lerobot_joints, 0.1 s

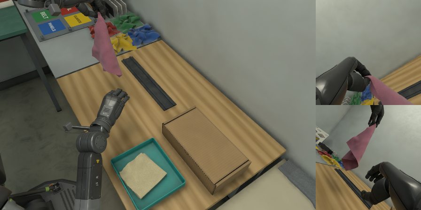R joints 36 41 -37 126 28 -36 29, 498 -55 153, 55 50 -66, 53 40 75, 35, tips 15 22 124, 21 72 126, 4 72 126, -13 73 122, -27 75 109. L joints 143 33 -108 102 70 -68 75, 555 113 406, 47 1 -88, -88 -1 -47, 0, tips 10 -50 120, 18 -55 126, 4 -57 126, -13 -48 122, -27 -51 109. Torso joints 258. Base. Camera 298 -649 841, 36 55 -76, 84 -54 0
{"right_j1.pos": 36.2, "right_j2.pos": 40.6, "right_j3.pos": -36.7, "right_j4.pos": 125.8, "right_j5.pos": 28.4, "right_j6.pos": -35.8, "right_j7.pos": 29.3, "right_grip.pos": 37, "right_thumb_x.pos": 14.8, "right_thumb_y.pos": 22.0, "right_thumb_z.pos": 124.4, "right_index_x.pos": 21.3, "right_index_y.pos": 71.9, "right_index_z.pos": 125.7, "right_middle_x.pos": 3.9, "right_middle_y.pos": 72.1, "right_middle_z.pos": 125.5, "right_ring_x.pos": -12.9, "right_ring_y.pos": 72.9, "right_ring_z.pos": 121.7, "right_little_x.pos": -27.0, "right_little_y.pos": 74.6, "right_little_z.pos": 109.4, "left_j1.pos": 143.4, "left_j2.pos": 33.2, "left_j3.pos": -108.0, "left_j4.pos": 101.7, "left_j5.pos": 70.0, "left_j6.pos": -68.4, "left_j7.pos": 74.9, "left_grip.pos": 0, "left_thumb_x.pos": 10.2, "left_thumb_y.pos": -50.2, "left_thumb_z.pos": 120.0, "left_index_x.pos": 17.7, "left_index_y.pos": -54.8, "left_index_z.pos": 125.7, "left_middle_x.pos": 3.9, "left_middle_y.pos": -56.8, "left_middle_z.pos": 125.8, "left_ring_x.pos": -12.6, "left_ring_y.pos": -48.4, "left_ring_z.pos": 121.9, "left_little_x.pos": -27.1, "left_little_y.pos": -50.7, "left_little_z.pos": 109.2, "t1.pos": 257.8, "forward.pos": 0.0, "left.pos": 0.0, "turn_left.pos": 0.0}

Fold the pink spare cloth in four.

{"right_j1.pos": 33.0, "right_j2.pos": 36.9, "right_j3.pos": -33.6, "right_j4.pos": 127.1, "right_j5.pos": 24.4, "right_j6.pos": -39.2, "right_j7.pos": 33.3, "right_grip.pos": 37, "right_thumb_x.pos": 15.0, "right_thumb_y.pos": 22.5, "right_thumb_z.pos": 124.4, "right_index_x.pos": 21.3, "right_index_y.pos": 71.5, "right_index_z.pos": 125.7, "right_middle_x.pos": 4.0, "right_middle_y.pos": 71.7, "right_middle_z.pos": 125.5, "right_ring_x.pos": -12.9, "right_ring_y.pos": 72.4, "right_ring_z.pos": 121.7, "right_little_x.pos": -27.1, "right_little_y.pos": 74.7, "right_little_z.pos": 109.4, "left_j1.pos": 143.2, "left_j2.pos": 30.9, "left_j3.pos": -108.2, "left_j4.pos": 100.2, "left_j5.pos": 70.3, "left_j6.pos": -70.7, "left_j7.pos": 77.1, "left_grip.pos": 0, "left_thumb_x.pos": 18.6, "left_thumb_y.pos": -70.0, "left_thumb_z.pos": 109.7, "left_index_x.pos": 19.9, "left_index_y.pos": -36.2, "left_index_z.pos": 116.9, "left_middle_x.pos": 4.9, "left_middle_y.pos": -45.9, "left_middle_z.pos": 120.6, "left_ring_x.pos": -12.6, "left_ring_y.pos": -48.3, "left_ring_z.pos": 122.0, "left_little_x.pos": -27.2, "left_little_y.pos": -50.7, "left_little_z.pos": 109.1, "t1.pos": 257.8, "forward.pos": 0.0, "left.pos": 0.0, "turn_left.pos": 0.0}
